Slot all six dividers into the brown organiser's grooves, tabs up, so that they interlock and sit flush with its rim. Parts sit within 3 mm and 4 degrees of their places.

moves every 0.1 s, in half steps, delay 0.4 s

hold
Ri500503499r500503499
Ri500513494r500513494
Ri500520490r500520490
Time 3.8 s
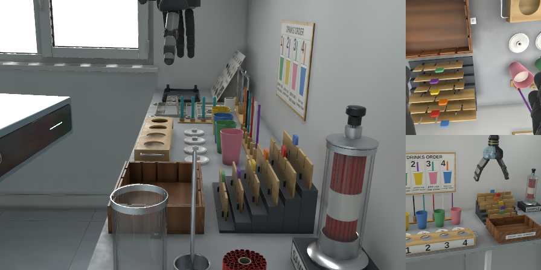C516 R482526541500600500509500600152t500408676i530590678m500590678r470590678e437402449

Ri500527483r500527483
Ri500521485r500521485
Ri500514489r500514489
Ri500507494r500507494
hold
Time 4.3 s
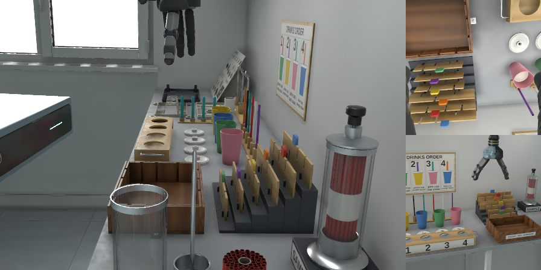C516 R482526541500600500509500600152t500408676i530606671m500590678r470606671e437402449

hold
R502500498t500504500m500497500
R507498494t500507500m500493500
R516498488t500510500m500490500
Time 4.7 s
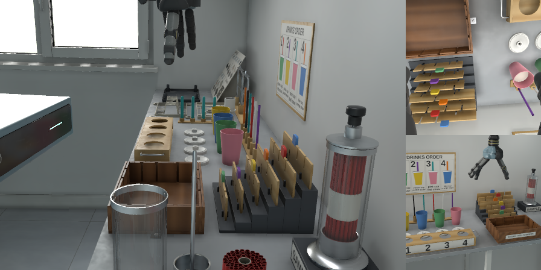C516 R482526541500600500509500600152t500407676i530624657m500590678r470624657e437402449

R525498482500498500500t500510499m500490499
R534500476500496500500t500509499m500490499
R543502470502496500500t500508500m500490500
R552506466502496500500t500507500m500490500
R558508463t500506500m500489500
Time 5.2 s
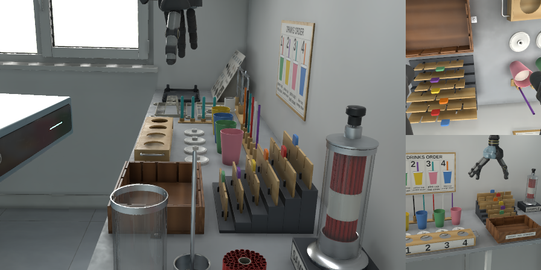C516 R484526540500600500509500600144t500415676i530625657m500583679r470625657e438402448

R561512462500496500500t500507500m500489500
R561514462502496500500t500507500m500489500
R559516463502496500500t500508499m500489500
R559520463500496500500t500509499m500489500
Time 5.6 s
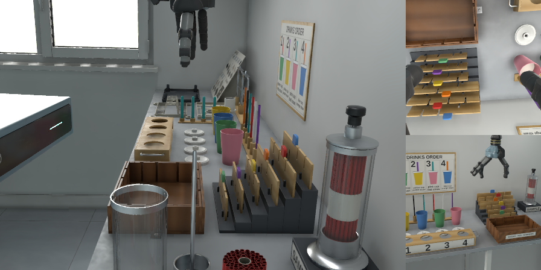C516 R493526534500600501506499600121t500425676i530625657m500570678r470625657e440403446

R560522465500496498500t500509500m500489500
R560524467502496498500t500509500m500489500
R558526465502496500500t500509500m500488500
R558526465502494500500t500509500m500488500
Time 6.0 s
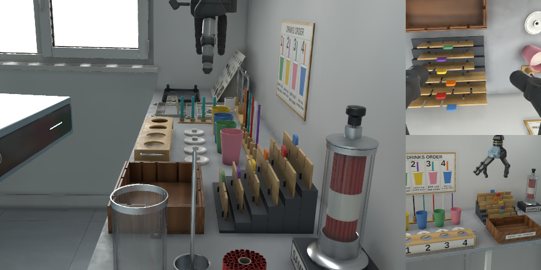C516 R506529526500600502504498600100t500433676i530625657m500556678r470625657e446404444

R558528467t500509500m500495500
R558530467500496500500t500510500m500495500
R557530469502496500500t500511500m500496500
R557532469502496498500t500512500
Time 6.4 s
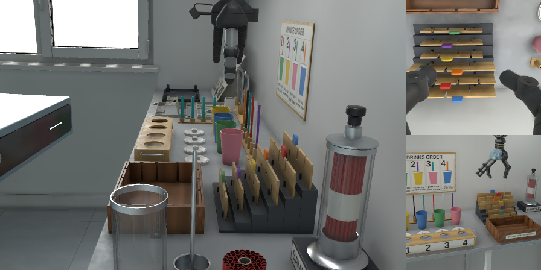C516 R519534519500600503500497600076t500443676i530625657m500542678r470625657e453407442

R557534469t500507500m500499500
R557534471500498500500t500506499i500498502m500489498r500498502
R555534472500498500500t500501500i500501500m500499500r500501500
R549532473t500504500m500502500
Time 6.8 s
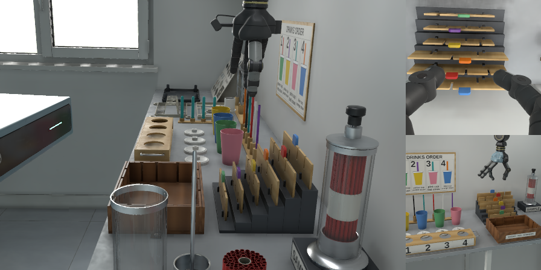C516 R532541512499600504497496600058t500454676i530625657m500535678r470625657e461411441

R540526477m500505501
R533522481
R524516487t500502500
R515508493
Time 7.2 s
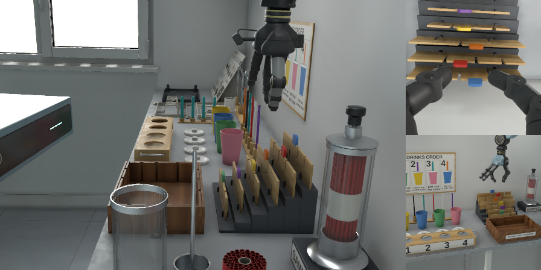C516 R544548506499600504495496600043t500461676i530624657m500528677r470624657e470416440

R505504497
hold
R500500500
hold
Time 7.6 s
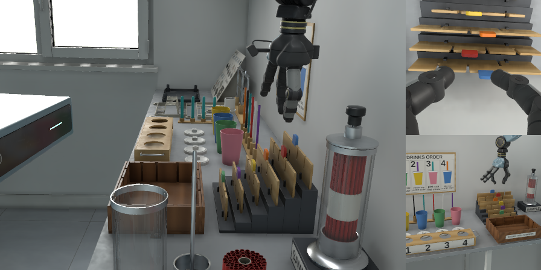C516 R552553502499600504495496600045t500464676i530624658m500533678r470624658e476420439

hold
R500502498
R500508498
R500518498
R500528500
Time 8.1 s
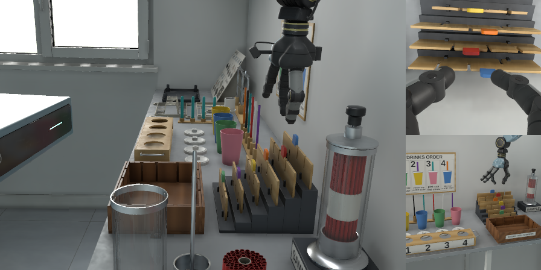C516 R552554502500600504495496600044t500465676i530624658m500533678r470624658e477421439

R500538500502498500500
R500548498
R500556498
R500556500
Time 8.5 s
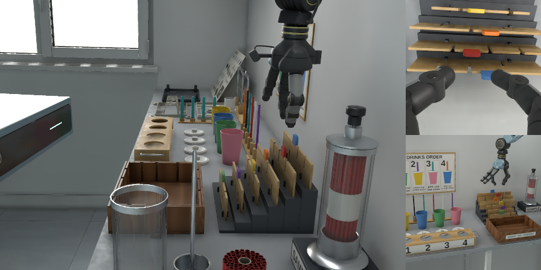C516 R552557501500600504495496600044t500465676i530624658m500533678r470624658e477422440

R500550500
R500540498
R500530500
R498520500
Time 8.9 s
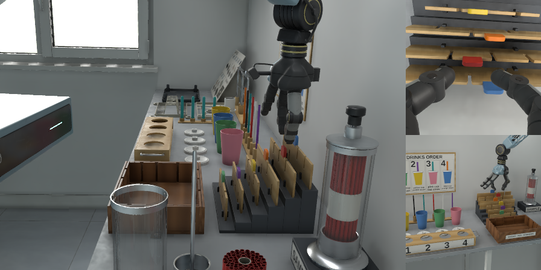C516 R553568501500600504494496600044t500465676i530624658m500533678r470624658e482426441

R500508500
hold
R500500498
hold
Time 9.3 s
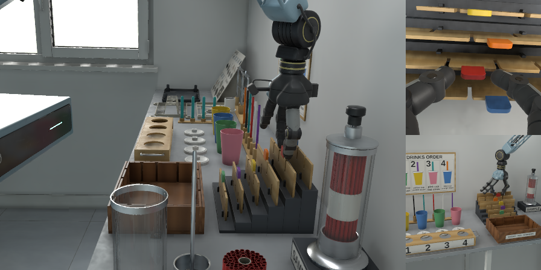C516 R552576501500600504494496600044t500465676i530624658m500533678r470624658e485430443

Rm500499500
Rt500503500m500496500
Rt500507500m500493500
Rt500510500m500490500
Rt500511500m500489500
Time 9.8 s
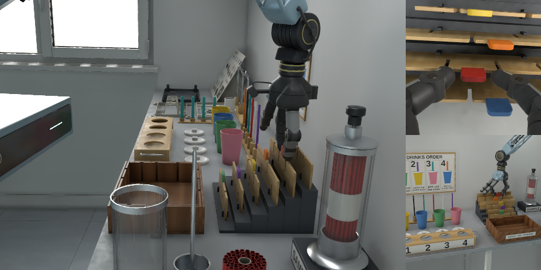C516 R552577501500600504494496600044t500465676i530624658m500533678r470624658e486430443

Rt500502500i500500499m500496499r500500499
Rt500508497i500497502m500485494r500497502
R500492500t500515494i500494505m500474489r500494505
R500480500t500519493i500494505m500472488r500494505
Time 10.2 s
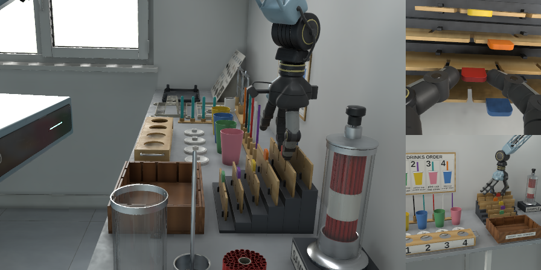C516 R552576501500600504494496600031t500471676i530624658m500526679r470624658e486430443

R498456498500500500500t500521492i500494504m500472488r500494504
R496434499i500495503m500474490r500495503e468466493
R481420498i500496502r500496502
R461418498
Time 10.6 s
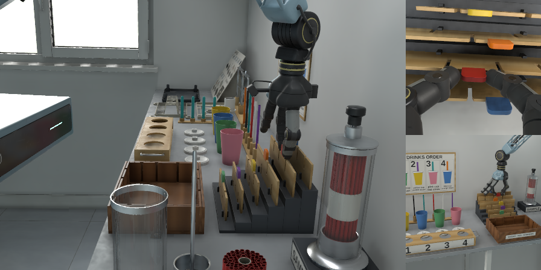C516 R552575501500600504494496600026t500472676i530616665m500522677r470616665e485430443

R436434495i500503498m500473489r500503498
R413456496
R395486496
R387514496
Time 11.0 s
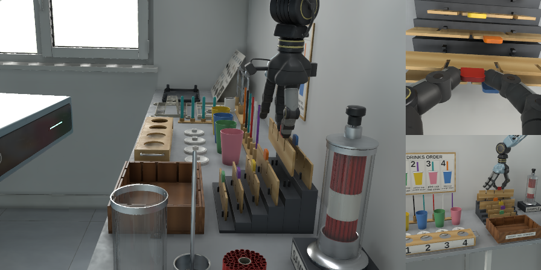C516 R550561501500600504494496600025t500473675i530604673m500522677r470604673e479423441

R382534493
R382544493
R380548495
R380548495
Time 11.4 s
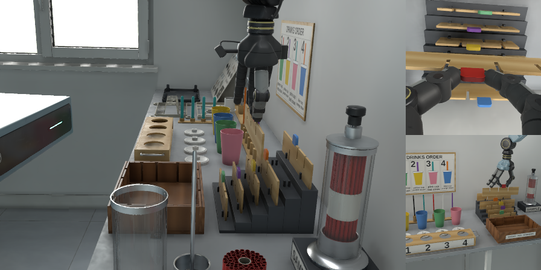C516 R530554500500600504494496600025t500473675i530604673m500522677r470604673e465412438

R382546495
R384546494
R392542495
R409536495500500502500
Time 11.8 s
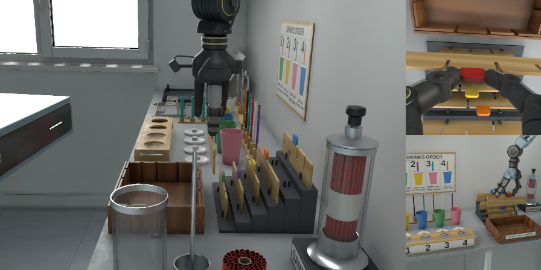C516 R504564498500600504494496600025t500473675i530605672m500522677r470605672e455407439

R432526496
R456518497
R477508497
hold
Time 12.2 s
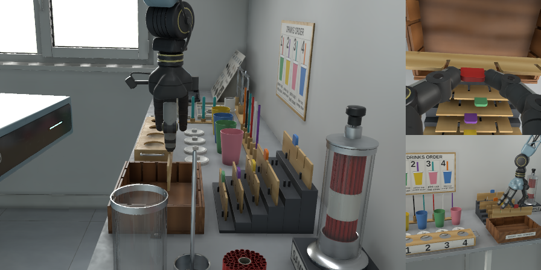C516 R480574497500600504494496600025t500473675i530605672m500522677r470605672e449405444

R500500500
hold
R500500500
R500506502498500502500
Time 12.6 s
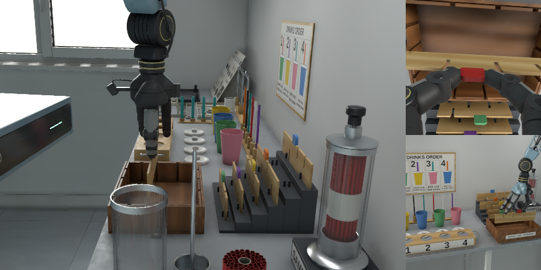C516 R472577496500600504494496600025t500473675i530605672m500522677r470605672e446405447

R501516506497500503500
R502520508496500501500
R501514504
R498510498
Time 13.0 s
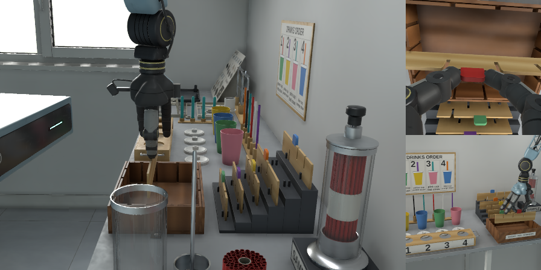C516 R472577497499600504494496600025t500473675i530605672m500522677r470605672e446405447

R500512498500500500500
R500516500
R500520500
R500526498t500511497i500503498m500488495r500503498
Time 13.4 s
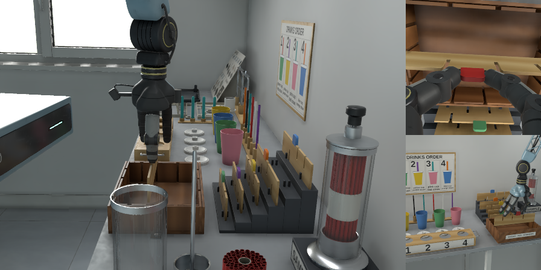C516 R472581498499600502494498600025t500473675i530605672m500522677r470605672e449408451

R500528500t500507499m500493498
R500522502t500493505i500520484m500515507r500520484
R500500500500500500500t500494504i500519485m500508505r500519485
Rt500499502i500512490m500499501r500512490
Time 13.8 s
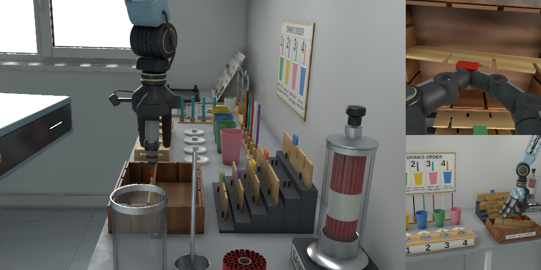C516 R472585497498600501494498600000t500485671i530605672m500504670r470605672e451409454

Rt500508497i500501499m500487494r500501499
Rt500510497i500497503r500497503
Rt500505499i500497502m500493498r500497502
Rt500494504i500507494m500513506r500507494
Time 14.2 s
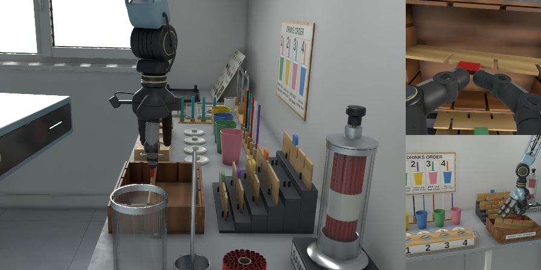C516 R473585497499600501494499600005t500482674i530616664m500511675r470616664e452410455

R500494498504500499500t500490503i500509493m500516505r500509493
R499488494510500500500t500488502i500511491m500519504r500511491
R499488488515500501500t500488501i500507494m500515501r500507494
R501492484520500500500t500488500m500512500e518490449
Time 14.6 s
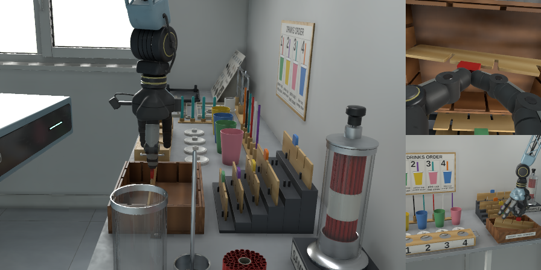C516 R472586497499600501494499600000t500486673i530612667m500506673r470612667e452410455

R501498484523502501500t500490500i500503497m500509500r500503497e524496448
R499500486521502502500e531500444
R501500487516500501500
R500500492514500499500
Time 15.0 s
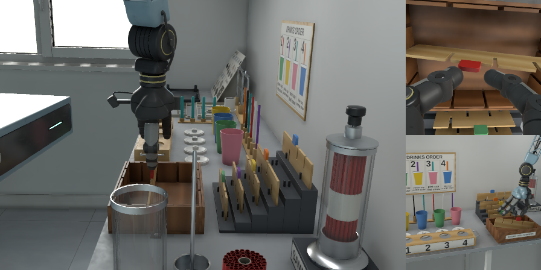C516 R472584496499600509494491599029t500473676i530622659m500526678r470622659e453409449

R499502494510500500500
R500506498
R500510502
R499514504
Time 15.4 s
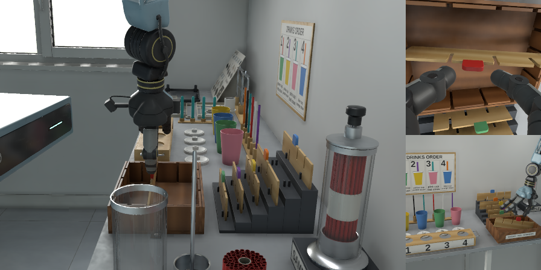C516 R472583493499597523495477597043t500465676i530622659m500533678r470622659e458408439

R499520506
R501522506
R501520504
R499514504
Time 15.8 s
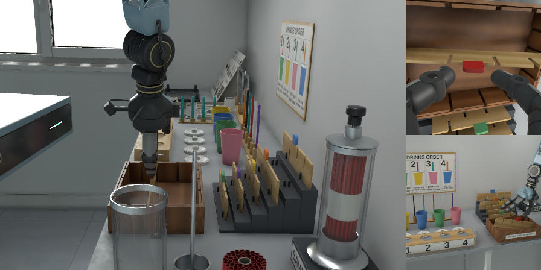C516 R472585493499597526495474596044t500465676i530622659m500533678r470622659e462410435

R498510502
hold
hold
hold
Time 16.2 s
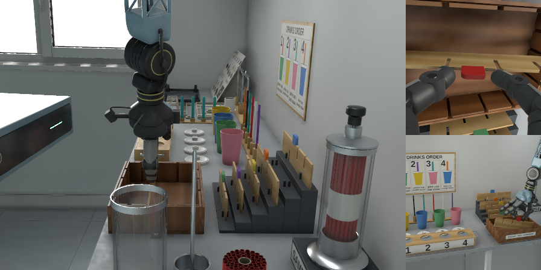C516 R472589494498597526495474596044t500465676i530622659m500533678r470622659e466413439

hold
Rt500501500i500503497r500503497
Rt500504500m500496500
Rt500508500m500493500
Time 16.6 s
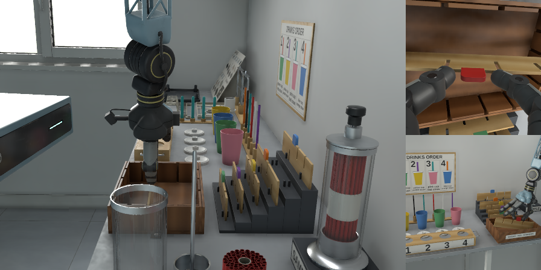C516 R472590495499597526495474596044t500465676i530622659m500533678r470622659e467414440

Rt500510500i500503497m500490500r500503497
Rt500511500m500489500
Rt500504499i500502498m500494498r500502498
R500496500t500510496i500499500m500484494r500499500
R500490500498500498500t500517493i500496503m500473489r500496503
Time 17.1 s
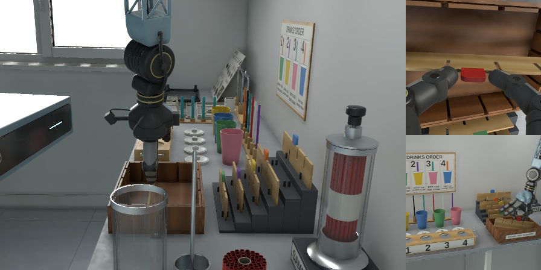C516 R472590495499597526495474596035t500470676i530622660m500528678r470622660e467414440

R500484502496500499500t500518493i500494505m500473489r500494505
R499478504492500500500t500519493i500495504m500473489r500495504
R501472504486500501500i500496503r500496503
R499468506484500499500
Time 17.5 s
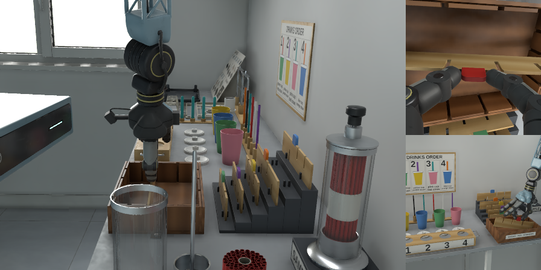C516 R472590495499597525495475597027t500473676i530618663m500524677r470618663e466413440

R500470510484500499500i500497502r500497502
R500474508484500499500
R501478506485500499500
R499482504489500498500
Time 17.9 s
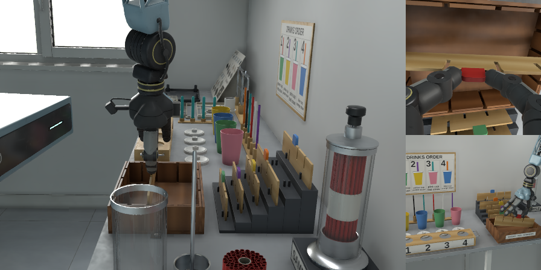C516 R472585495499598518495482598025t500474675i530611668m500523677r470611668e458409443

R499488504492500500500i500499501r500499501
R500494502
R500498500
hold
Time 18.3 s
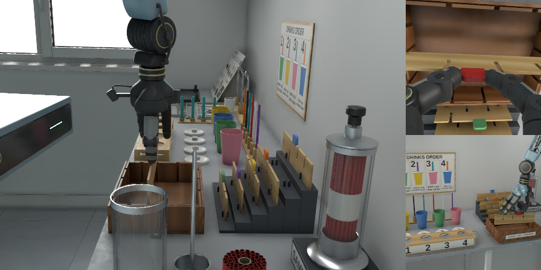C516 R472579497499600507495493600025t500474675i530608670m500523677r470608670e447406449

hold
hold
R500504500
R500508500498500500500
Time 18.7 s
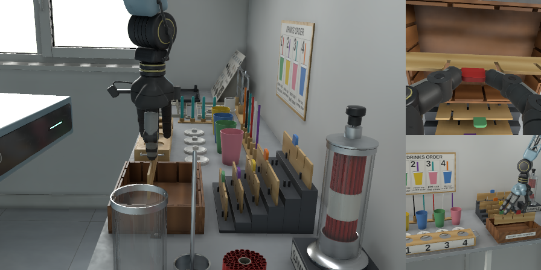C516 R472578497499600505495495600025t500474675i530606672m500523677r470606672e444405451

R500510500
R500510500
R500508500
R500508500
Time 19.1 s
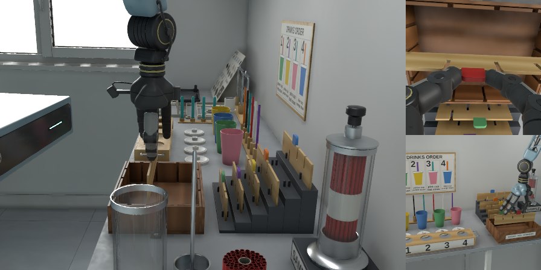C516 R472579497499600504495496600025t500474675i530606672m500523677r470606672e444405451

R500510500
R500512498
R500514498
R500518500
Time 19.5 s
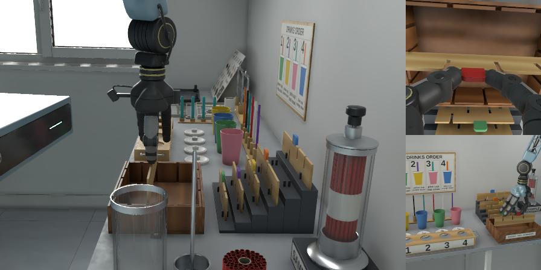C516 R472581497499600504495496600025t500474675i530606672m500523677r470606672e446407453

R500524500
R500526500
R500528500
R500530500
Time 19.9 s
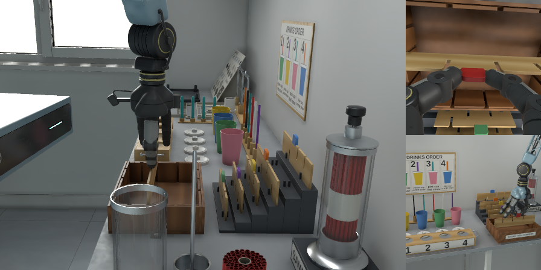C516 R472584497499600504495496600025t500474675i530606672m500523677r470606672e447408455

R500530500
R500526500
R500520498
R500514500
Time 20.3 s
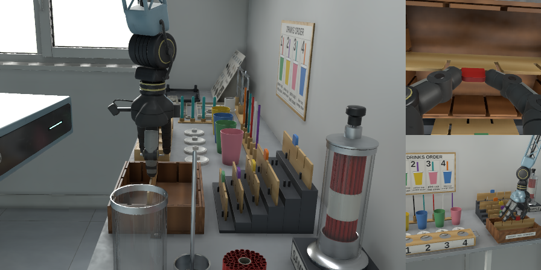C516 R472590497499600504495496600025t500474675i530606672m500523677r470606672e451412460

R500508500
hold
hold
hold
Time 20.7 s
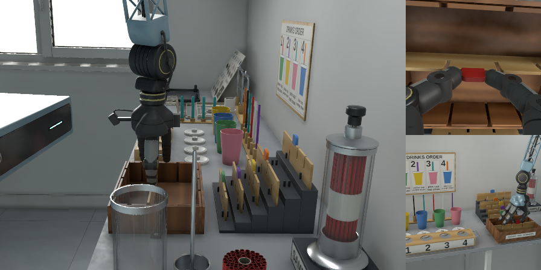C516 R472595497499600504495496600025t500474675i530606672m500523677r470606672e454416464

R500500500t500510497m500486496
R500502500t500501500i500501500m500499500r500501500
Rt500499500m500501500
R498502500
R498500500t500499500i500500501r500500501
R500496500t500499500i500498502m500500499r500498502
